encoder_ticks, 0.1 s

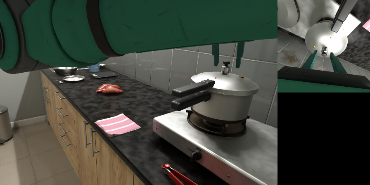R joints 22 97 -71 121 -92 81 -144, 491 364 1159, 23 41 -88, -91 41 -4, 56. Camera 298 -302 1256, -14 93 -32, 99 16 4
2293,3154,1240,3429,999,2968,411,56

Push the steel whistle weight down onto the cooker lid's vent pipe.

2292,3157,1242,3427,1002,2970,410,56
